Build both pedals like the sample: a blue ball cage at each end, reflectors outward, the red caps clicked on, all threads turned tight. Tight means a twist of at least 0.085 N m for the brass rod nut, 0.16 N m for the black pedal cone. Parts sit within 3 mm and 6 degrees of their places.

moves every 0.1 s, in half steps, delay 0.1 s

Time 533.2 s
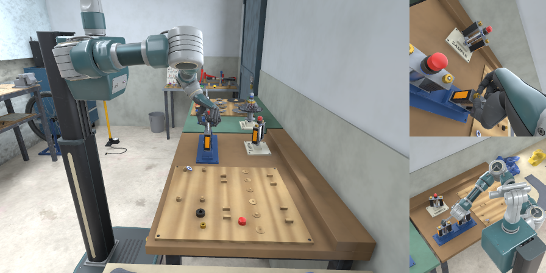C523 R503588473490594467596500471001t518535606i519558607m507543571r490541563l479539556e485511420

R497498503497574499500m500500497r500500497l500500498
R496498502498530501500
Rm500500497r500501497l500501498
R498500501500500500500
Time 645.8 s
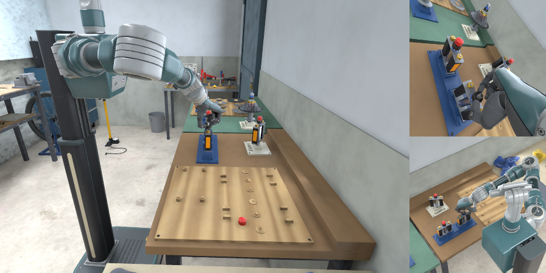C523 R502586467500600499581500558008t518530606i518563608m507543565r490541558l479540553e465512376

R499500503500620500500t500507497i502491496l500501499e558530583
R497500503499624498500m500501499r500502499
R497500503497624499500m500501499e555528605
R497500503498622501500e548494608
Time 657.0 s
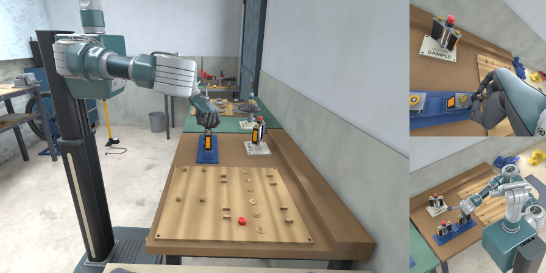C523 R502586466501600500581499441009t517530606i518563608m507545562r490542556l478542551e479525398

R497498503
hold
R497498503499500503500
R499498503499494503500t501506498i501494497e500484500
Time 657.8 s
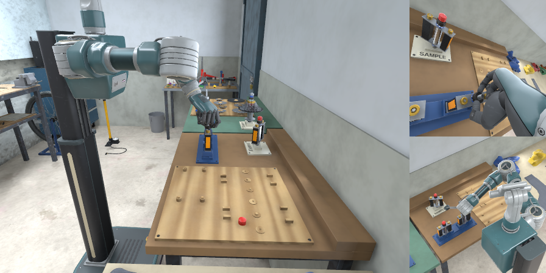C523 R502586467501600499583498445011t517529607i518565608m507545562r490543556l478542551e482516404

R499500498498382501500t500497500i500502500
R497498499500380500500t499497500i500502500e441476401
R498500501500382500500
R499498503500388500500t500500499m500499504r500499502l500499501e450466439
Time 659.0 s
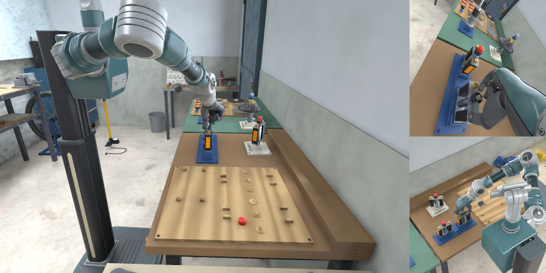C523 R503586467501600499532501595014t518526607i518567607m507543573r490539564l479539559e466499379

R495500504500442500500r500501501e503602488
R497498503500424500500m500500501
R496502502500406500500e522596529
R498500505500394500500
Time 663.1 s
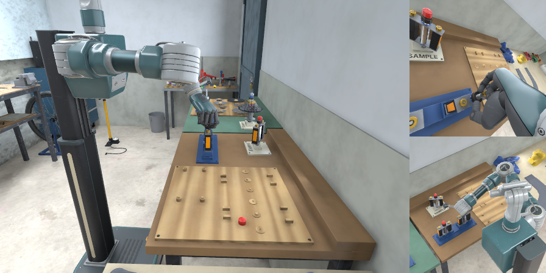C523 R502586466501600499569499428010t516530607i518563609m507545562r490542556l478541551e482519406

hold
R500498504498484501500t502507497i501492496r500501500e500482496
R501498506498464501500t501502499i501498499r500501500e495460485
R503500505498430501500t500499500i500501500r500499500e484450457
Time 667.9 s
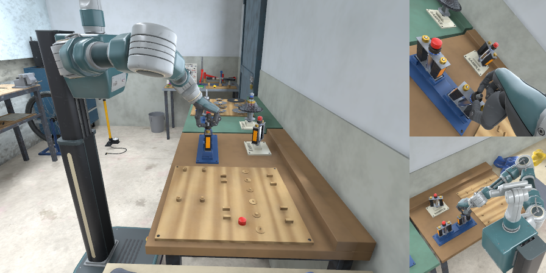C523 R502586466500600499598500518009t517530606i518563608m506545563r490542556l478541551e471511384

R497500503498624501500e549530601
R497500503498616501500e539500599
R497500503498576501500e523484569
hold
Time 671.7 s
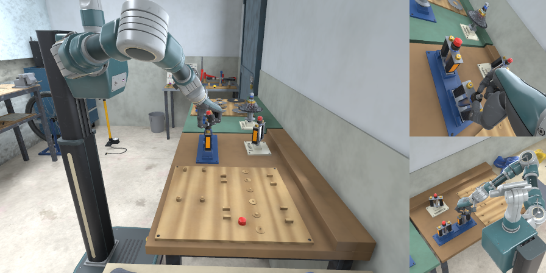C523 R503586466501600499578500562009t518529606i519563608m506543572r490540564l479540557e466501379

R497500503499526498500t501518491m500500497l501501498
R498500501499528498500m500500497r500500497l501501498
R498500501500528500500
R498502501500530500500m500500497r500501497l500500498e512506516
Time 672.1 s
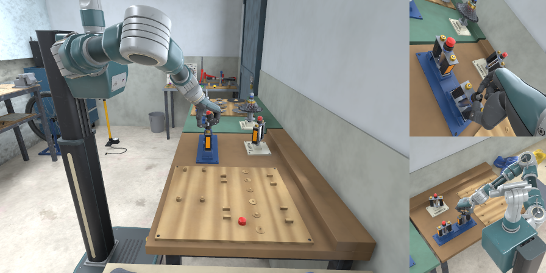C523 R502586466501600499588500548009t516530607i518563608m506543568r490540560l479540554e468503380

R498502501500528500500
R498502501500528500500t505518491m500500497r500501498l500500498
R497502503500528500500
R497502503498528501500
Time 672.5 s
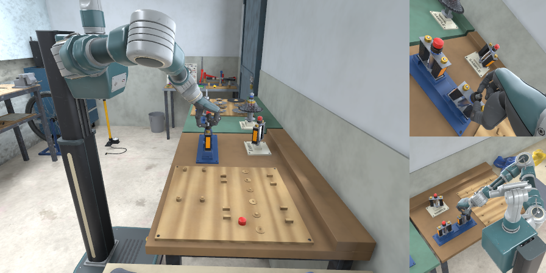C523 R503585466501600499596499529008t515530607i518562608m506543565r490541558l479540552e470505383

R497502503498528501500m500501499r499501499l500501499
R497502503500528500500
R497502503500528500500
R498502505500528500500
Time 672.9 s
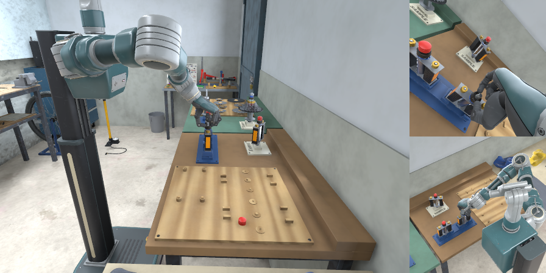C523 R502585466501600499600499510008t515530607i518562608m506544563r490542556l478541551e473507387

R498502505498530501500e517502527
R497502503498528501500
R497502503500522500500
R497502503500514500500t508518490m500501500r500501499
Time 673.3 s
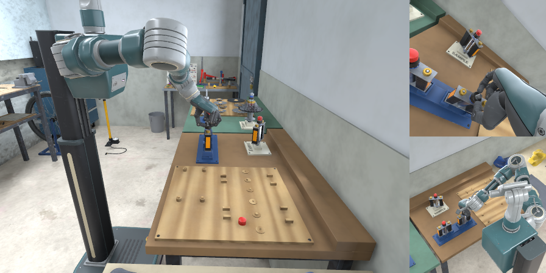C523 R502585466501600499599499490008t514530607i518562608m506544563r490542556l478541551e476507392

R497502503500510500500
R497502503500510500500
R497502503500510500500
R497502503498510501500
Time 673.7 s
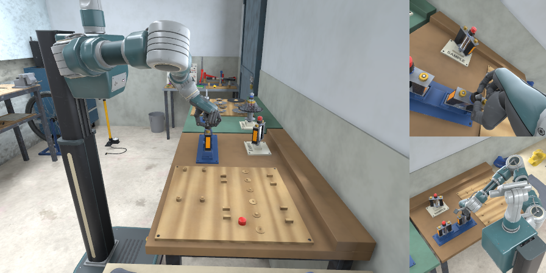C523 R502585466501600499598499481009t514530607i519562608m506545563r490543556l478542551e477508394

R497502503498510501500
R497502503500510500500
R497502503500510500500
R497502503500510500500
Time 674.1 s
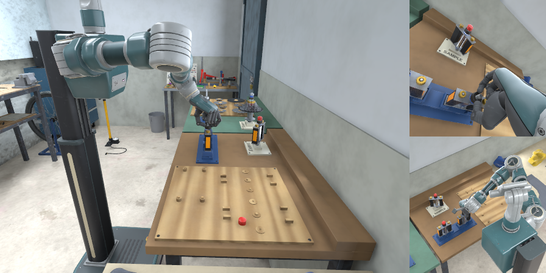C523 R502585466501600499597499475009t515530607i519563608m506545563r490543556l478542551e478509395

R497502503500510500500
R497502503500510500500
R497502503498510501500
R497502503498510501500e505498511
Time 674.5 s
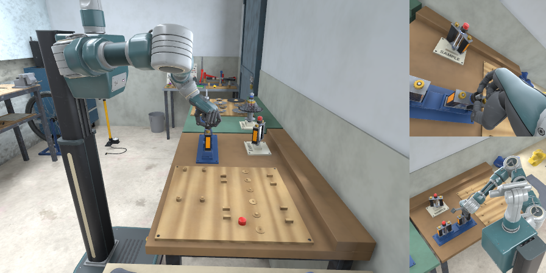C523 R502585466501600499595498468009t515530607i519563608m506545563r490543556l478542551e478510397

R497502503500512500500
R497502503500512500500
R497502503501510502500
R497502503500510500500t508518490
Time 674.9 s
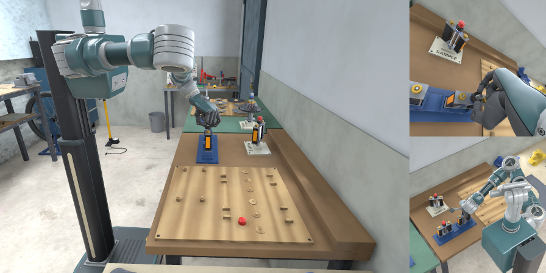C523 R502585466501600499592498462009t515530607i519563608m506545563r490543556l478542551e479510399

R497502503500518500500
R497502503500524500500
R497502503500522500500
R497502503498516501500
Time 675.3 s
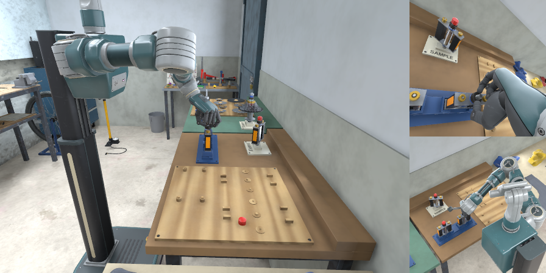C523 R502585466501600499588499452009t515530607i519563608m506545563r490543556l478542551e480511401

R497502503498512501500
R497502503500510500500
R497502503500510500500
R497502503500512500500
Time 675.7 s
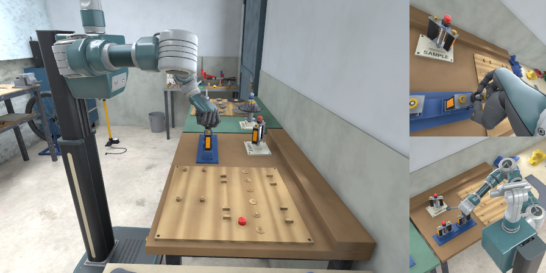C523 R502585466501600499583498445009t515530607i519563608m506545563r490543556l478542551e481512403

R497502503500512500500t509518490e503498507
R499500503500498500500
hold
hold
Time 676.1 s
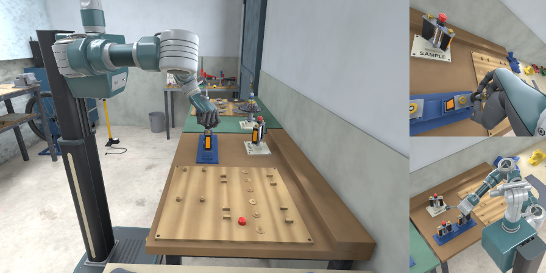C523 R502585466501600499581498442009t515530607i519563608m506545563r490543556l478542551e481512404

R499500503
hold
Rt507519490
R498502505500510500500
R498502505500518500500
R498502505500520500500
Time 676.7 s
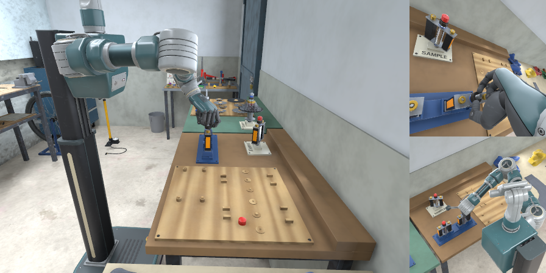C523 R502585466501600499581499442009t518530607i519563608m506545563r490543556l478542551e481512404

R498502505500518500500
R497504503498512501500
hold
Ri503482489
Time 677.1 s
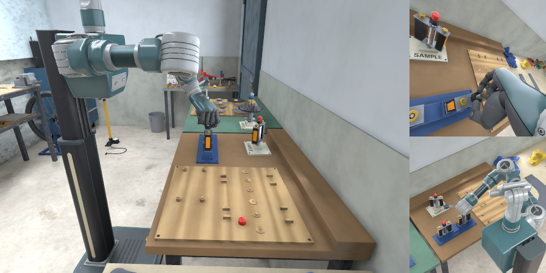C523 R502585466501600499575498433010t518530607i518563609m506545563r490543556l478542551e482513406

hold
R498500501500500500500
hold
hold
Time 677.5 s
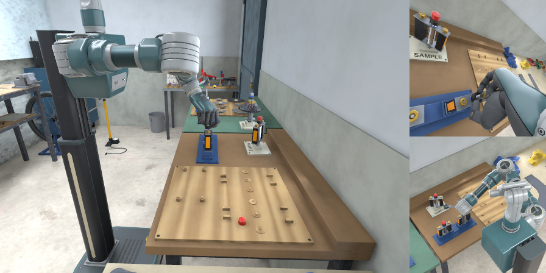C523 R502585466501600499575499434010t518530607i518563609m506545563r490543556l478542551e482513406

hold
R496502502500504500500t505515493i502486493
R497502503500506500500t502505498i501495498
R496504502t500499500i500501500
R496504502t500498500
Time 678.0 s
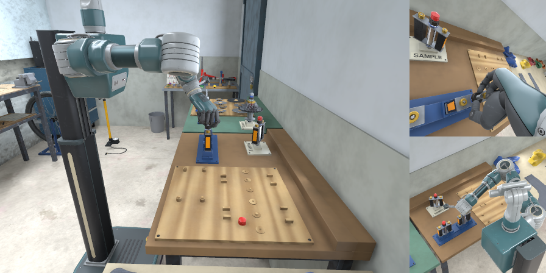C523 R502585467501600499574499432010t518530606i518564608m506545563r490543556l478542551e482513406

Rt500497500i500502500
R499500503500502500500t500497501i500503500
Rt500497500i500503500
Rt499499500i499503500m500499503r500498502l500499502
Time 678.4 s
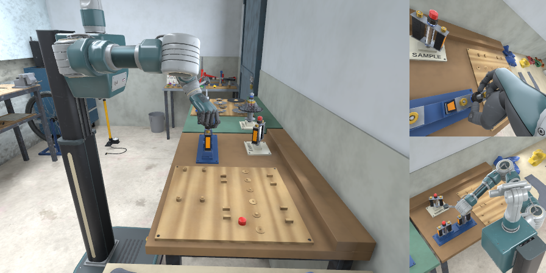C523 R502586466501600499573499432015t518526607i518566608m506545563r490543556l478542551e482514406

R496496502t500503499i500498499m500498511r500497510l501498509
R496480502t500505499i501495498l501498508
R499462503498498501500t500502500i500497500m500500507e497460499
R501460506496488502500t500503499i500497499m500501501e496444506
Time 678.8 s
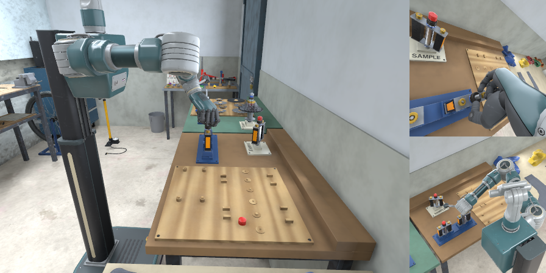C523 R502583466501600499573499432010t518529606i518564607m506543573r490540565l479539559e482513406

R500468509495478504500t500508497i501492497m500500497r500501498l500500498e494448501
R498480510494472505500t500499500i500499500m500500501r500500501l500500501
R499488507494470505500t500497501i500503501m500500502l500500501
R499496507493470503500t500496502i499505502
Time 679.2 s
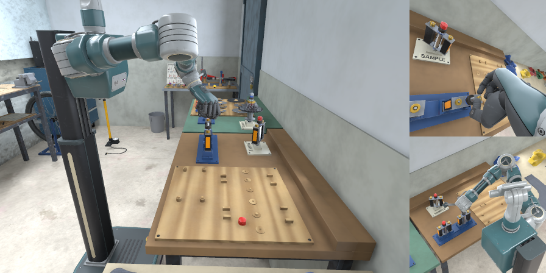C523 R502577468498600495583499444005t518532605i518561607m506543573r490540565l479539559e481503406

R500498509493472503500
R500498509493472503500
R501498511493470503500
R500500509492470502500
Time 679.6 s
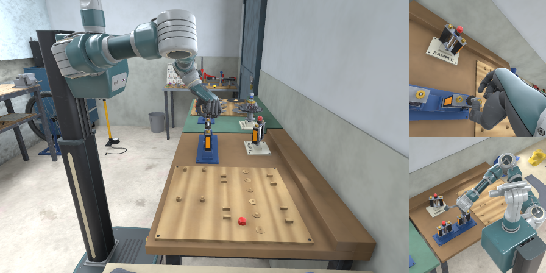C523 R503577469497599489593499463010t518529606i518564608m506544574r490540566l478539560e481502406

R497502508492472502500
R497502508492472502500
R500502509492470502500
R501504511490466502500
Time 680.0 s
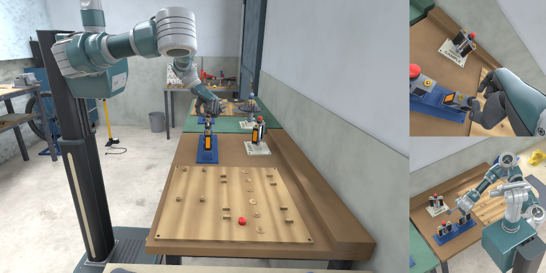C523 R503577470498599483598499483010t518529606i518564608m506544574r490540566l478539560e480500405

R499504512489464501500
R497506512488460499500
R497508512488458499500
R498508510488458499500
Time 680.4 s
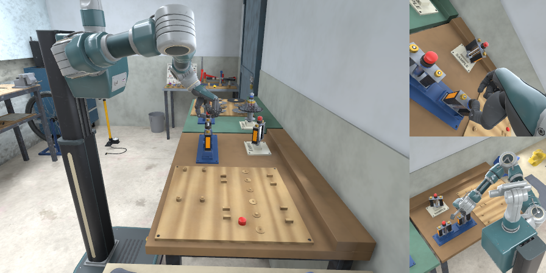C523 R503578471503597475599499510010t518529606i518564608m506544574r490540566l478539560e480499405

R498510510490460498500
R496512511489462496500
R496516511491464495500
R497520508494474496500
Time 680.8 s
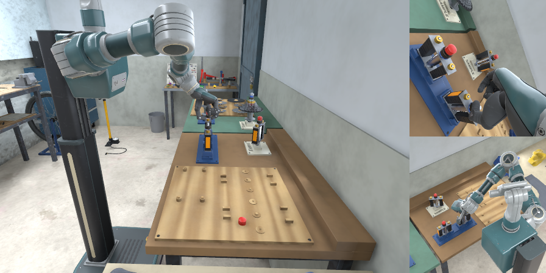C523 R503581473513594469593500538010t518529606i518564608m506544574r490540566l478539560e479499403

R498522505497484499500
R497516503498492501500
hold
hold
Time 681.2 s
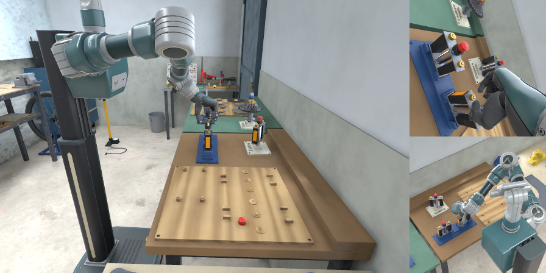C523 R503584474517594469588500548010t518529606i518564608m506544574r490540566l478539560e480501403

hold
R499502503
R499506503
R499508503499500498500e503502505
R499510503e503502505
R499510503e503504505
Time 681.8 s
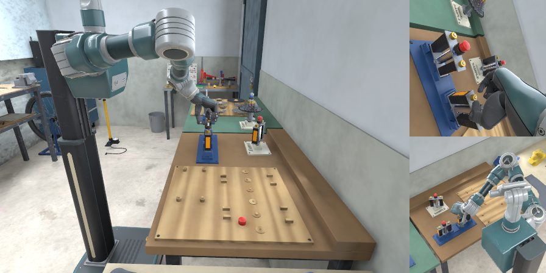C523 R503585474517594469588500548010t518529606i518564608m506544574r490540566l478539560e480501403

R496512502
hold
R498504501
R499500503
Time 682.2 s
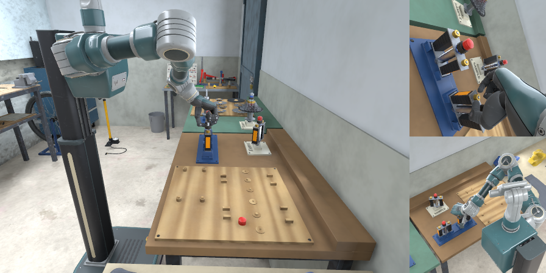C523 R503588474517593469588500548010t518529606i518564608m506544574r490540566l478539560e480502404

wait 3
Rt500503500i500497500
Rt500505500i501495500
Ri501495500
Rt500499500i501495500
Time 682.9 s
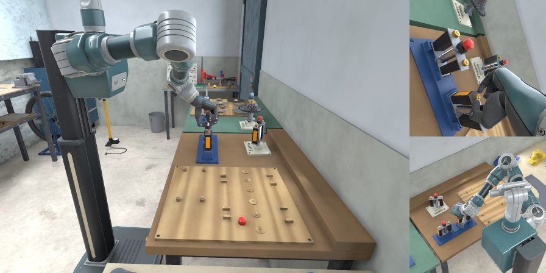C523 R503588474517593469588500548006t518532607i518562608m506544574r490540566l478539560e480503404

Rt500497500i500495500
Ri500495500
Rt500505498i500496497m500500499r500500499l500500499
Rt501510496i502493495m500500497r500500497l501500497
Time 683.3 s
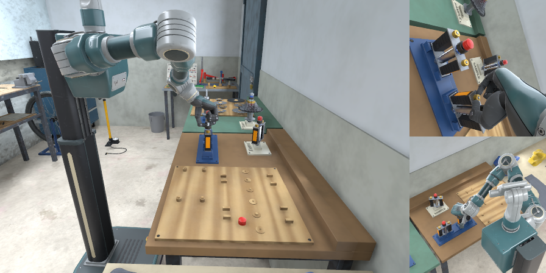C523 R504588474517593469588500548005t518530607i518557609m506544574r490540566l478539560e480503404

hold
Rt501509496i502491495m500500497r500500497l501501497
Rt500508496m500500497r500500497
Rm500500497r500500497l500500498
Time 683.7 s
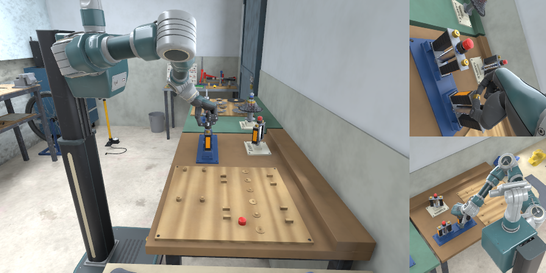C523 R503588474517593469588500548002t518533606i519557608m506544571r490540563l479540556e480503404

Rm500500497r500500497l500500498
hold
Rm500500497r500501497l500501498
hold
Rm500500497r500501498l500501498
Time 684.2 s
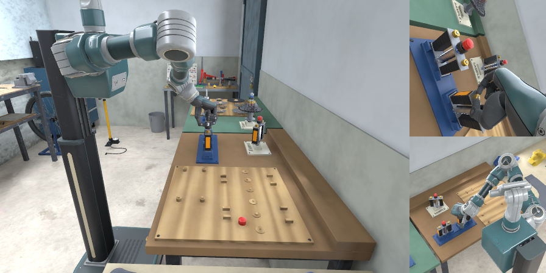C523 R503588474517593469588500548002t518533606i519557608m506544566r490540558l478541553e480503404

hold
hold
R496500502500506500500m500501499r500501499l500501499
R496500502500518500500
R497500503500526500500
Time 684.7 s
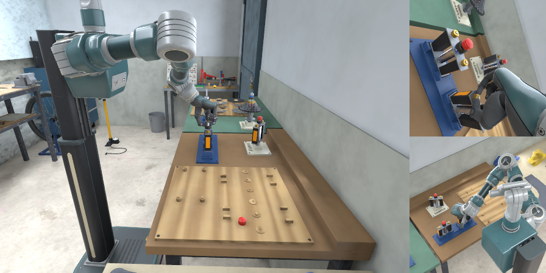C523 R503588474517593468589499545002t518534606i519557608m506544564r490541557l478542551e480503404

R496500502500528500500t500510495i501488493r500502499
R498500501500528500500t501509495i501489494m500501499
R498500501500530500500t502510495
R498500501500530500500t502509495e507506525
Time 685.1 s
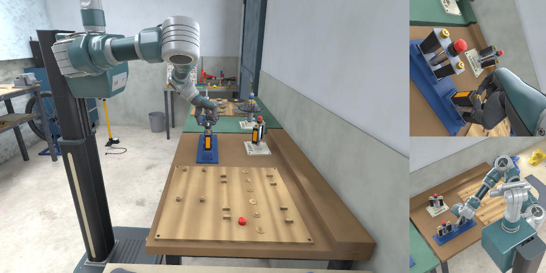C523 R503588474510594466597499526003t517534606i518557608m506545563r490543556l478542551e482505409

R498500501500530500500t502508496i502491495
R498500501500530500500t503510495i502489494
R496500502500528500500t503508496i502491495
R496500502500528500500t503509495i502490494
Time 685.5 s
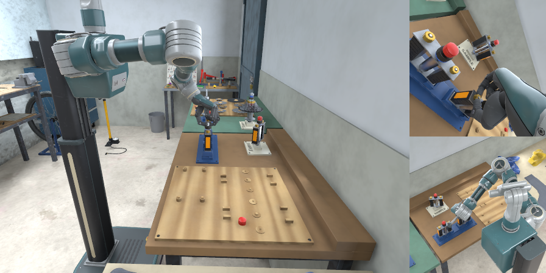C523 R503588474502594465600499505003t517534606i518557608m506546562r490543556l478542551e484507414

R496500502498528501500
R496500502498530501500t502511494i502488493
R496498502499530498500t503513493i503486492
R496500502499528498500t503514492i503485491e504508522
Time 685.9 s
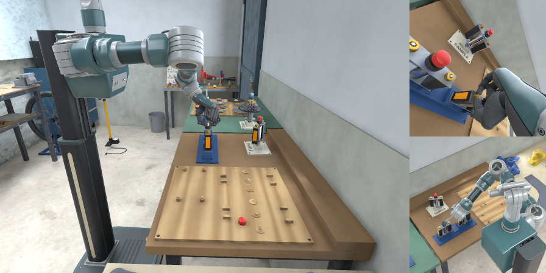C523 R503587473495594465599499484003t517534606i520557608m506546562r490543556l478542551e485510418

R497500503500528500500t503516490i502483489
R496500502500530500500t504518489i504482487
R496500502500530500500
R496500502500528500500
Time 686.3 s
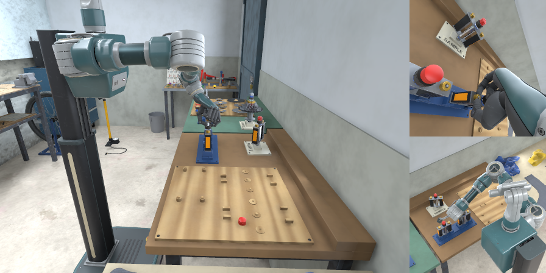C523 R503588473489594467593499464003t517534606i519557608m506546562r490543556l478542551e485512421

R496500502500528500500e501502517
R496500502500530500500e501486522
R497500503500530500500
R497500503500522500500
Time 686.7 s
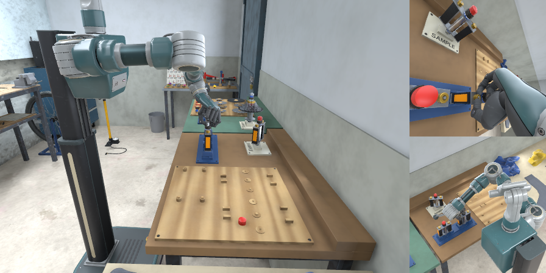C523 R502588473482594471584499445003t516534606i519557608m506546562r490543556l478542551e486512425

R495500504500512500500
hold
hold
R497498503
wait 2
Rt505518489i503482489
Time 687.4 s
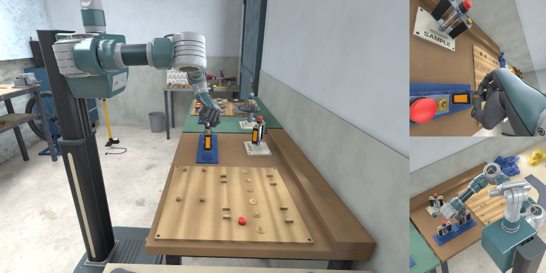C523 R502587474480594472579499439002t516534607i519557608m506546562r490543556l478542551e486513426

Rt505516491i503485490
R497500503t502507497i501493497
R495500504500498500500t500499500i500500499e500490504
Ri500501500e499486503
R496500502500498500500t500498500i500502500
Rt500497500i500502500
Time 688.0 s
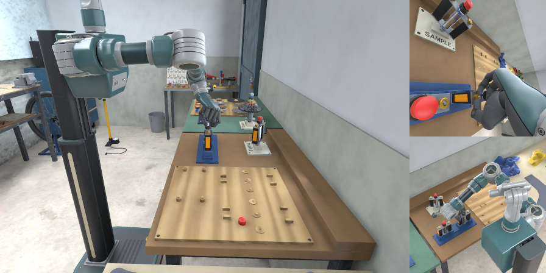C523 R502588474480594472580499439004t516533607i519559608m506546562r490543556l478542551e486511427

Rt500497500i500502500
Rt500499500
hold
Rt501501500i500502499m500499505r500499502l500499501
Ri499501499m500498507r500498506l501497503
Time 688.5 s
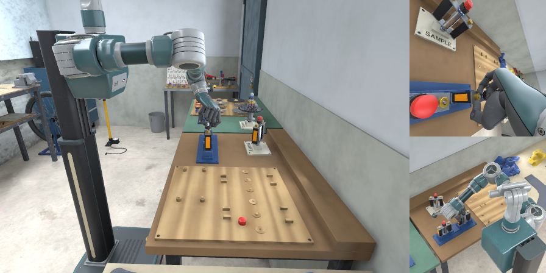C523 R502587474480594472580499440008t516531607i519561608m506546562r490543556l478542551e486511427

Rm500498507r500498504l501498506
Rt501500500m500500506r500497504l500499504
Rm500500505r500498504l500500502
Rm500500502l500500502
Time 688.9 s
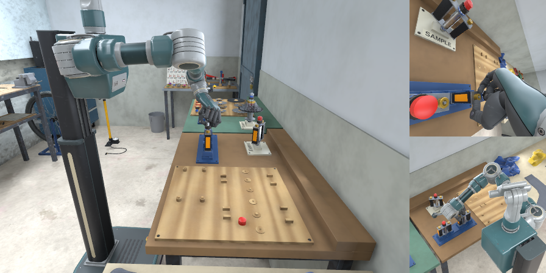C523 R502588474480594472580499440007t517531607i518563608m506543571r490540561l478540556e486511427

R499500503500494500500m500500502
R499500503500480500500r500500502
R498498501499458498500l500500502
R498498501499434498500r500501502l501499502e496472471
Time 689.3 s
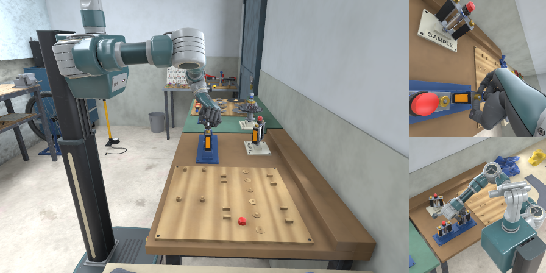C523 R502588474481594471583499445007t517531607i518563608m506543574r490539564l478540558e486510426

R498498501500416500500
R498500501500408500500
R498500501500406500500e484490422
R498500501500408500500
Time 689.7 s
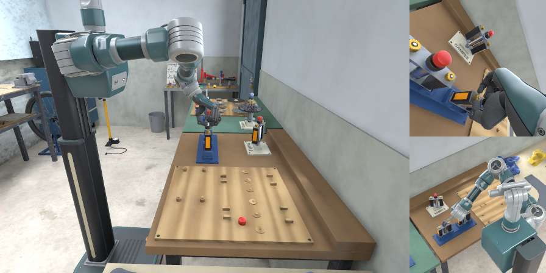C523 R503588474500594465600499496007t517531607i518563608m506543574r491540566l479539560e484504418

R498500501500422500500
R496498502500454500500
hold
hold
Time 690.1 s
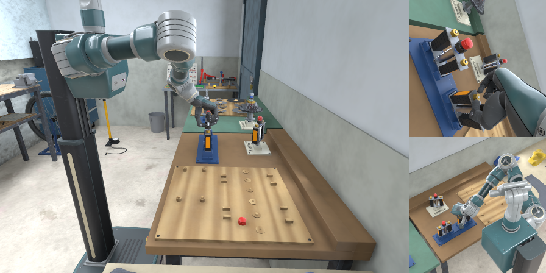C523 R503588473517593468588500547007t518531607i518563608m506543574r491540566l479539560e480503404

hold
hold
Rt500502500i500499500
Rt500505500i501495500
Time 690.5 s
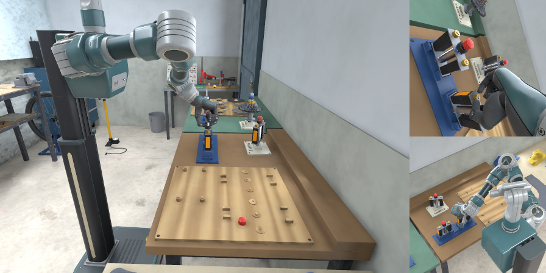C523 R503588474517593469588500548007t518531607i518563608m506543574r491540566l479539560e480503404

hold
Rt500499500i501495500
Rt500499499i500499500
Rt501507496i501494496m500500498r500500498l500501499
